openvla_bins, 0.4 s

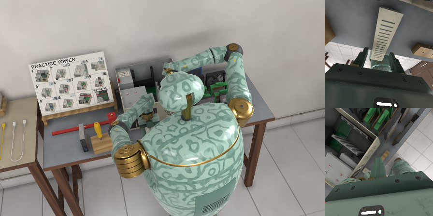R 88 -85 1739, 22 42 88, 89 29 -36, 0. L -61 153 1866, 12 88 45, 97 -20 12, 58. Base. Camera 2238, -6 -71 -70

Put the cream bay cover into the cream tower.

128 128 128 128 128 128 0 128 133 135 127 128 128 70 128 128 128
